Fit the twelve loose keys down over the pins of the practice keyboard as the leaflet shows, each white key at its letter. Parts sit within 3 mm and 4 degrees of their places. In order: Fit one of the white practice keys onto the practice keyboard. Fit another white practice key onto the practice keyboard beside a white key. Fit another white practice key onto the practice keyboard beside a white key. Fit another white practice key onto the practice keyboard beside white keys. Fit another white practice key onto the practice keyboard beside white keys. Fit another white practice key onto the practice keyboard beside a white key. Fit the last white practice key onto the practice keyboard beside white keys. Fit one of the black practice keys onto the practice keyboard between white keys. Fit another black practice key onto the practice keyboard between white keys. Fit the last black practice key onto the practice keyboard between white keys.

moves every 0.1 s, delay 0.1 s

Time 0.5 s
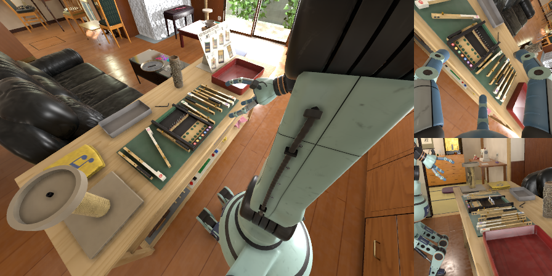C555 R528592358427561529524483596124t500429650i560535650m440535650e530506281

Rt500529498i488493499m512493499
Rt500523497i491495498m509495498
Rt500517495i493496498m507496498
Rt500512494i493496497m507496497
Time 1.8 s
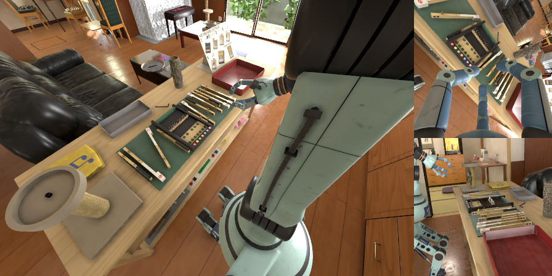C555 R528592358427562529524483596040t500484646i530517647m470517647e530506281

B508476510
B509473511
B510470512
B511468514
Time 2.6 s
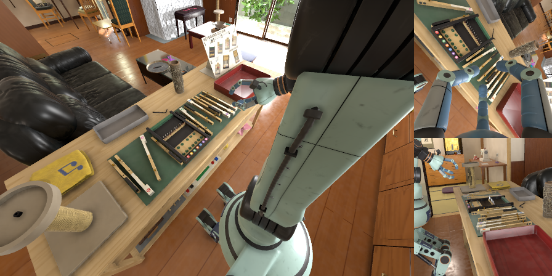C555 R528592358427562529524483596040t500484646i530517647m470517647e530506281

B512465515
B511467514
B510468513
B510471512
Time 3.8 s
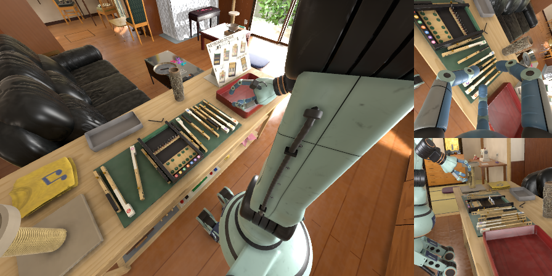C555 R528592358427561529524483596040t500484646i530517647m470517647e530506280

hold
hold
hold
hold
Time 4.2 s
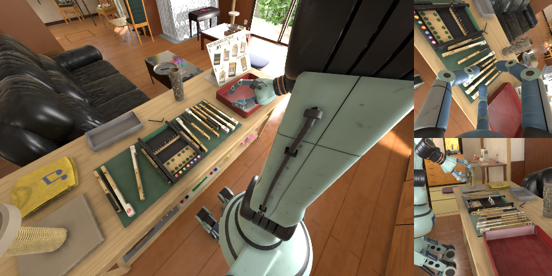C555 R528592358427561529524483596040t500484646i530517647m470517647e530506280

R486504509489499499500
R470509518478497499500
R455514525472497496500
R446516526470499492500
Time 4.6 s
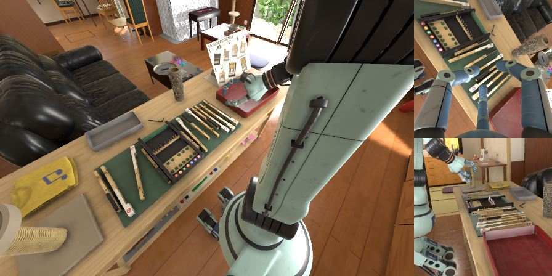C555 R519595363428568513521504598040t500484646i530517647m470517647e532507285

R440517523472501489500
R437517519475502487500
R437517515480503486500
R436517511484505485500
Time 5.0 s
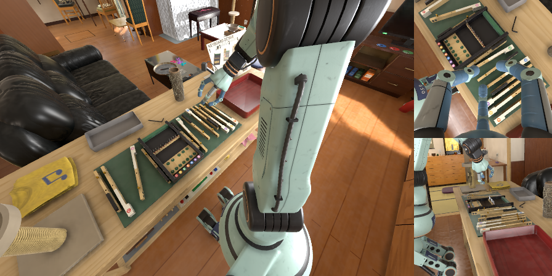C555 R497602370440578485524536590040t500484646i530517647m470517647e529513302

R434517505488506485500
R434516501491507486500
R434516496493508486500
R434515493495508487500
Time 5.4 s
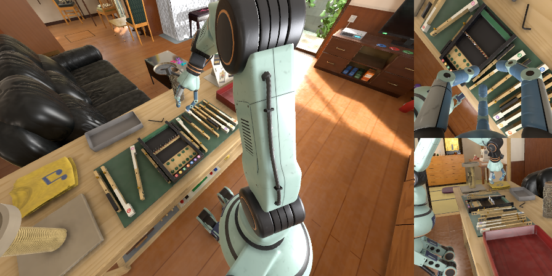C555 R465610372460587472543545578040t500484646i530517647m470517647e518520312

R434515488496508488500
R437514484498509489500
R438513480500510490500
R439513476501510491500
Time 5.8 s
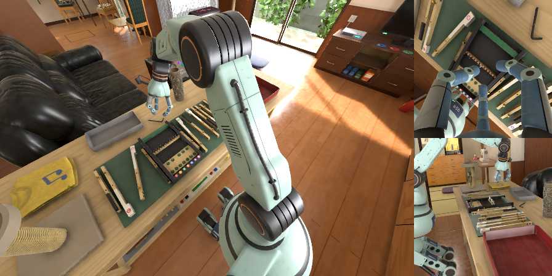C555 R437617366475593472561538570040t500484646i530517647m470517647e503529316

R442513473501510492500
R443513470502511493500
R444513466503511493500
R446513463503511494500
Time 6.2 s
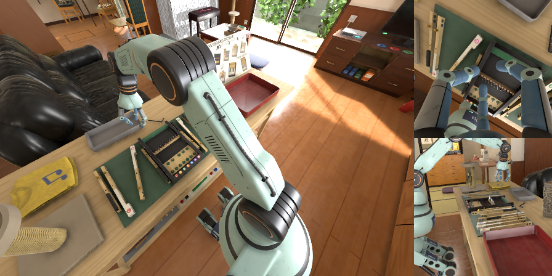C555 R412623353483596478575527560040t500484646i530517647m470517647e488537313

R449514459503512495500
R452515457504513496500
R455516454504514497500
R459518452504514497500
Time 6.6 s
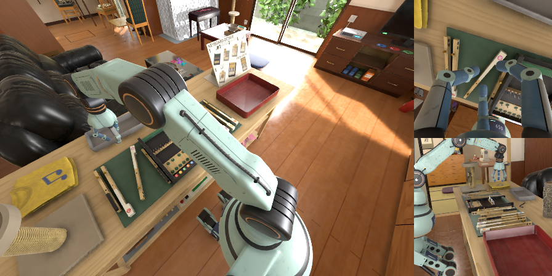C555 R390630334488598486587517546040t500484646i530517647m470517647e474546306

R464522451504515496500
R469526450504517496500
R481530458504517495500
R494532469504515495500
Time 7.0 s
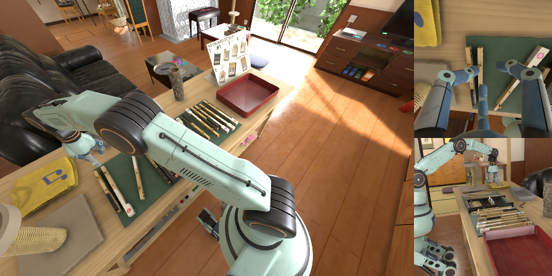C555 R377639315492599494596509527040t500484646i530517647m470517647e463555294

R503529482502511495500
R507521493501507496500
R505511499501504498500
hold
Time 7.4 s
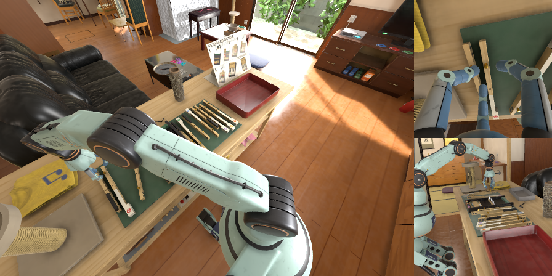C555 R377651306499600499600501510040t500484646i530517647m470517647e458560290

hold
hold
Rt500499501i489494501m511494501
hold
Rt500499500i489494500m511494500
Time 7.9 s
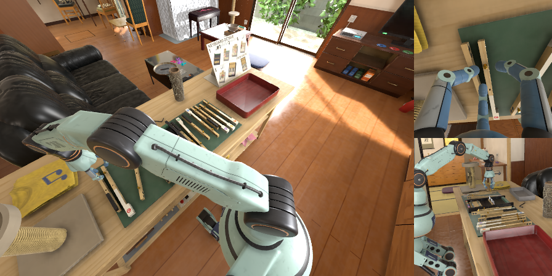C555 R377652306499600500600501509035t500484647i526515648m474515648e458560289

Ri492495499m508495499
hold
hold
hold
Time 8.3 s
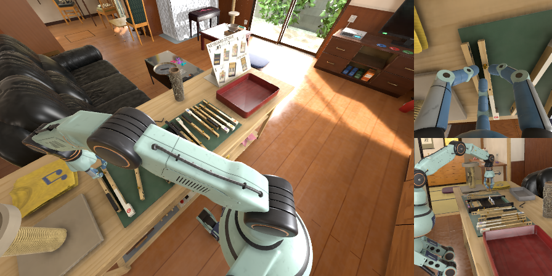C555 R377652306499600500600501509020t500483646i516509647m484509647e458560289

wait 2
R501507501500500499500
R502514502
R502516502500499499500
R501513501
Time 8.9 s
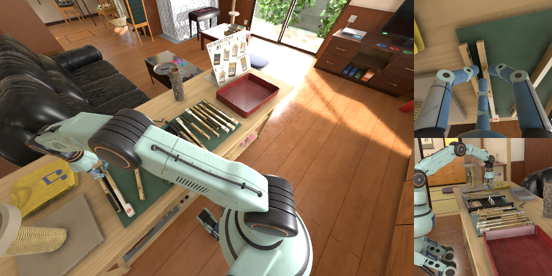C555 R377654307500600500600500509019t500483646i515509647m485509647e457562290

R500507500500500500500
R500503500
hold
hold
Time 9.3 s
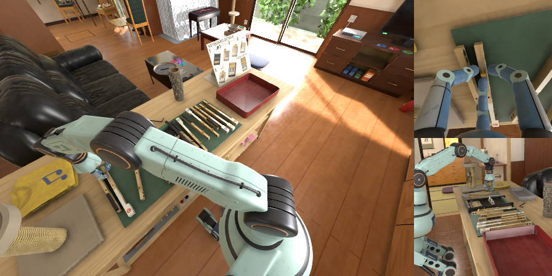C555 R378658307501600499599499510019t500483646i515509647m485509647e457563290

Rt500509500i492495500m508495500
hold
hold
Rt500504500i496498499m504498499
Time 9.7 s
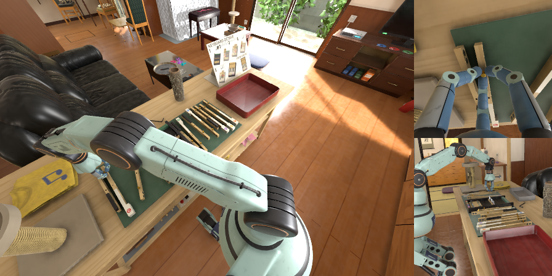C555 R378658307501600500599499510006t500490647i510506648m490506647e457563290

Rt500505499i494497498m506497498
Rt500507498i491496497m508496497
Rt500508497i489494495m511495495
Rt500509495i487493493m513493493
Rt500509494i485492491m514492492
Rt500510493i485491490m516491490
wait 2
R503499503500502500500
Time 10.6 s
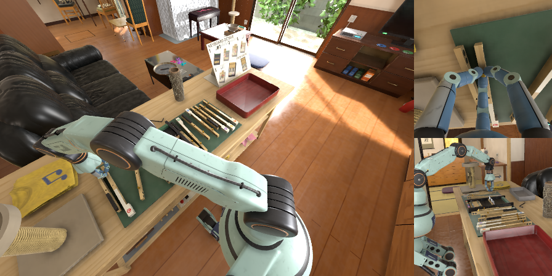C555 R378658307501600499599499510003t500491647i509504648m491505648e457563290

R506499505501504500500
R504500504t500502500i497500499m502499499
Rt500503500i496499498m504499498
Rt500505500i494499497m505498497
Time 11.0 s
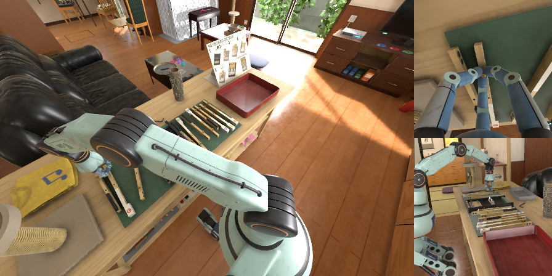C555 R380658309501600500600499506005t500490647i509505648m491505648e458562291

Rt500507498i492498495m508497495
Rt500495500i505504499m494504499
Rt500490497i509505499m491505499
Ri509504499m491504499
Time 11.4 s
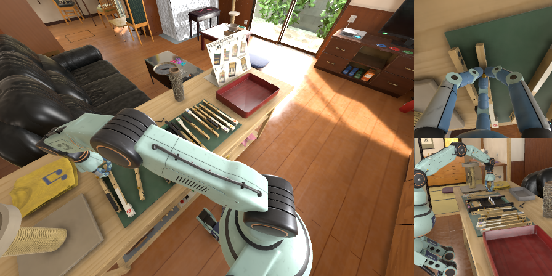C555 R380658309501600500600499506008t500490648i511507647m489507647e458562291

Rt500491499i511505500m489505500
Rt500499501i512506501m488507501
Rt500502502i512506501m489507501
hold
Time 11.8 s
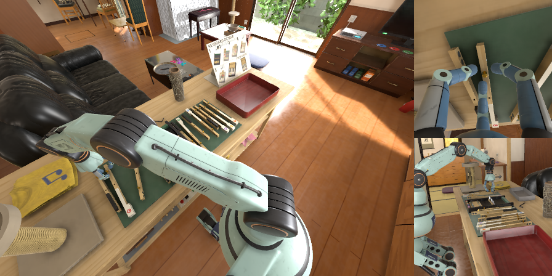C555 R380658309501600500600499506030t500480646i521512647m478512647e458562291

Rt500503500m496502500
Ri501501499
hold
Rm500500499
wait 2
R503487497500493500500
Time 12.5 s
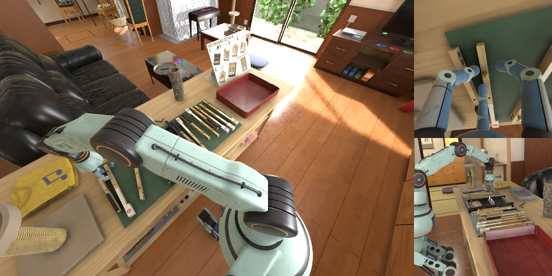C555 R380658309501600500600499506039t500484647i529517646m471517647e458562291

R505477494500482500500
R508482491500465501500
R509495490501453500500
R508506491501462500500
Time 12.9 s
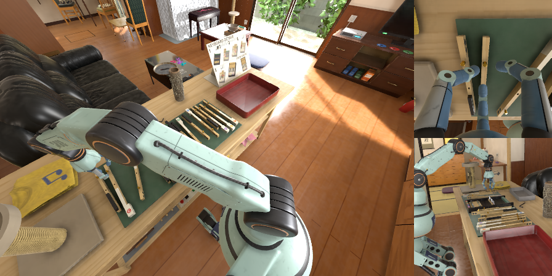C555 R381652306500600500594500535039t500484647i529517646m471517646e460555290

R506512492500478500500
R504509495500490500500
R501503498500497500500
hold
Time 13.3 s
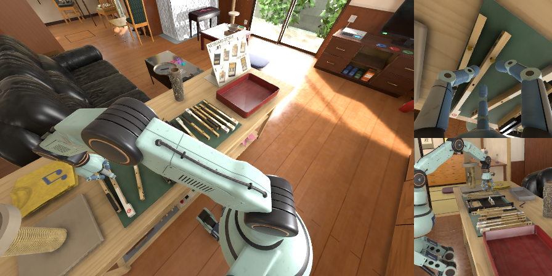C555 R384655303500600501573499569039t500484647i529517646m471517646e461553288

hold
R502508500499501500500
R503515501499502499500
R502516501
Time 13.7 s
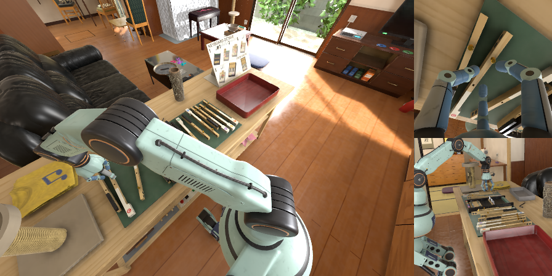C555 R385656303500600501573500569039t500484647i529517646m471517646e461553289

R500513501
R501508500
hold
hold
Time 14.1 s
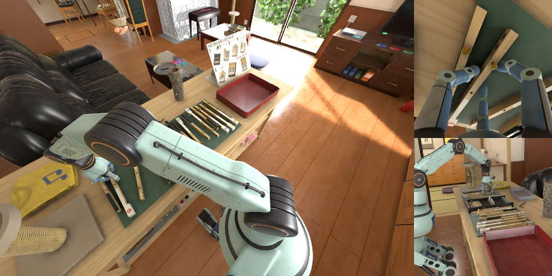C555 R385662303501600500574499568039t500484647i529517646m471517646e460556289

hold
Rt500508500i494497500m506497500
hold
hold
Rt500506498i496497500m504497500
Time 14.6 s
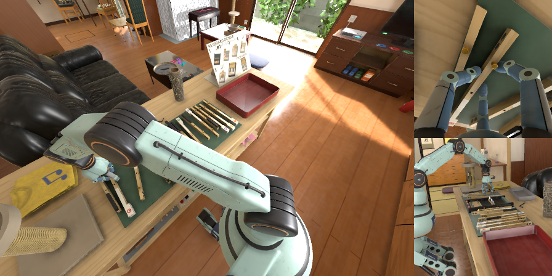C555 R385662303500600500574499568031t500489648i526515647m474515647e460556289

Rt500509497i495495500m505495500
Rt500511495i494493499m506494499
Rt500513494i494492498m507492498
Rt500514492i494491497m507491497
Rt500515491i494490496
hold
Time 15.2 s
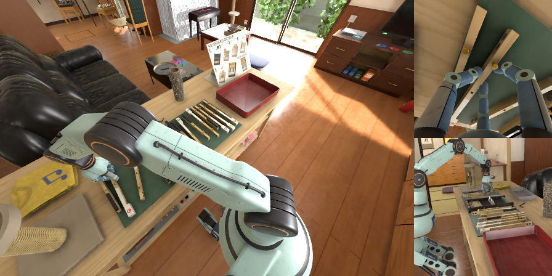C555 R385662303500600500574500568026t500490648i523515648m478514647e460556289

hold
hold
R500486500
R500469501
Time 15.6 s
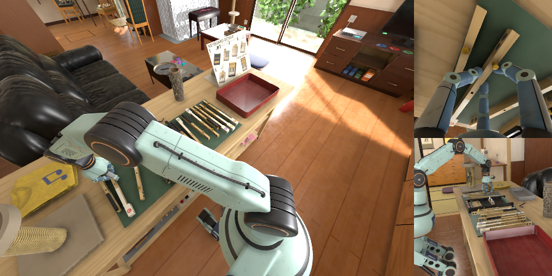C555 R385662303501600500574499568026t500491647i523515647m478515647e460556289

R503454502501500501500
R507448507501499501500
R520460520501498501500
R533478534
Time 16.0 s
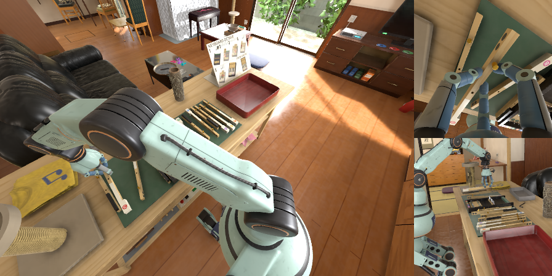C555 R386647304499600501573500568026t500491647i522514647m478515647e466546288

R540491542501499501500
R542498544502498501500
R542501544502498501500
R541502543502498500500
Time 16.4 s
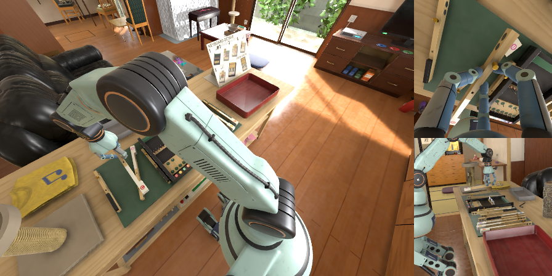C555 R403638322497600503571500570026t500491647i522514647m478515647e478535295

R539503541
R534505535501499500500
R524511525
R512514513
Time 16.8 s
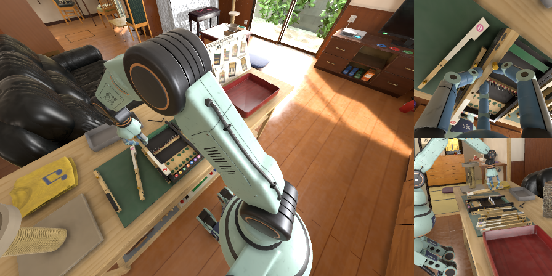C555 R419639340495600504570500572025t500491647i522514647m478515647e487530301

R504510505
hold
hold
R500500500
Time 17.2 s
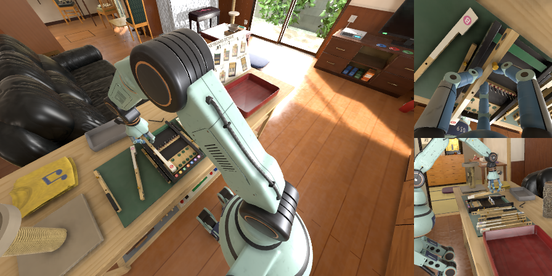C555 R423643344496600505570500572025t500491647i522514647m478515647e487531303

hold
R500502499501501499500
R500504498503502497500
R500505498
R500505499
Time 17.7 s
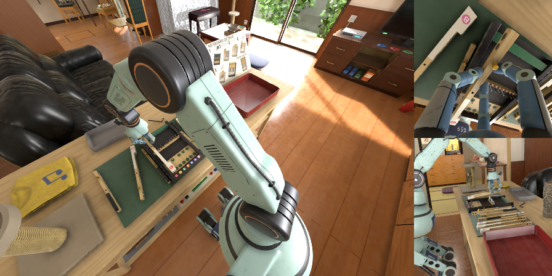C555 R423644343498600507571497571025t500491647i522514647m478515647e486532303

R500505500
R500506500
R500506500
R501505500
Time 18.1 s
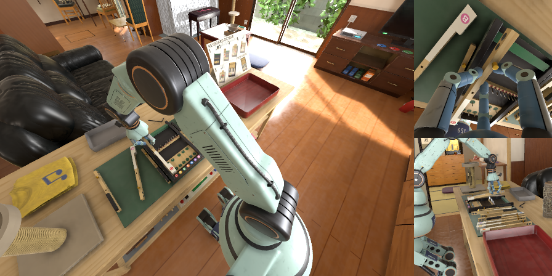C555 R423647343498600508571496570025t500491647i522514647m478515647e485533303

R501505500
R500506500500501500500
R500506500
R500505500500500499500
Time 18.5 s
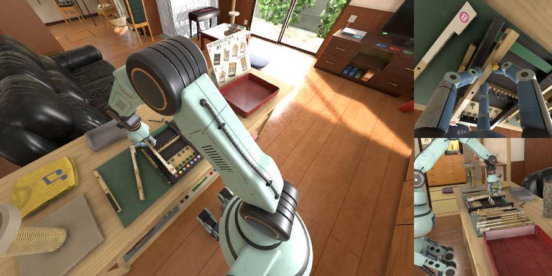C555 R423649343498600508571496570025t500491647i522514647m478515647e484534303

R500505500
R499505500499500499500
R499506501498500499500
R500505501498500498500
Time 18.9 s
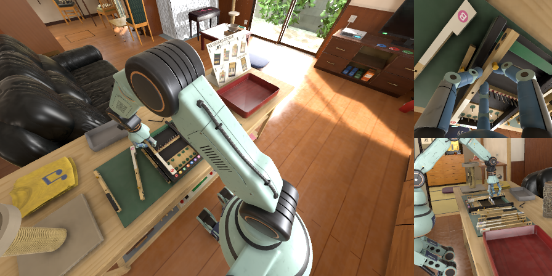C555 R423652343500600507571495570026t500491647i522514647m478515647e483535304

hold
hold
Rt500499500i502501500m498501500
R500501500t500487499i509505500m491505500
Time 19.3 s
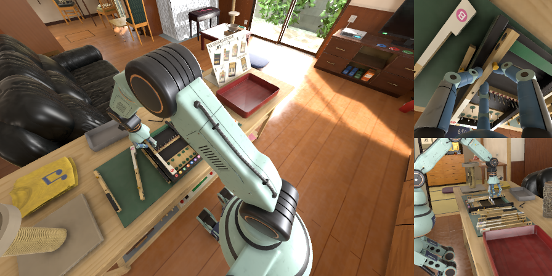C555 R423653343502600505571495570026t500491647i522514647m478515647e482537305

Rt500489498i512507500m488507500
R500500500t500489497i512506499m488506499
Rt500499500i503501500m497500500
Rt500503502i497497500m502497500
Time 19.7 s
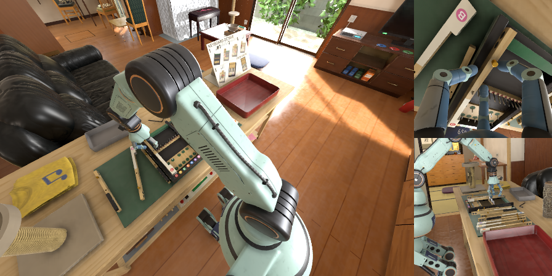C555 R423653343502600505571495570048t500480645i532520647m468521647e482537305

Rt500505502m504496500
Rt500504501
hold
hold
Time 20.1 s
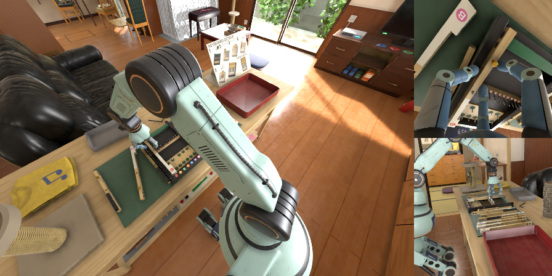C555 R423653343502600505571495570042t500483647i530518647m470518647e482537305

Rt500501500
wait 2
R504485504
R510472509
R524477522
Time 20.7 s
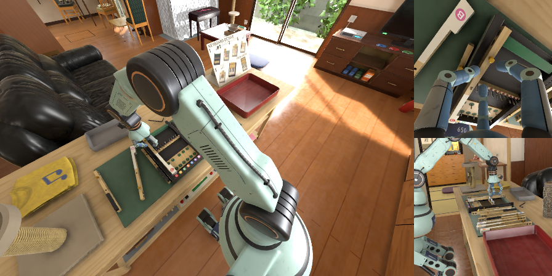C555 R424651344502600505571495570040t500485647i529517647m470518647e483535305

R538488536499500500500
R544495542
R545499543499499500500
R545500542
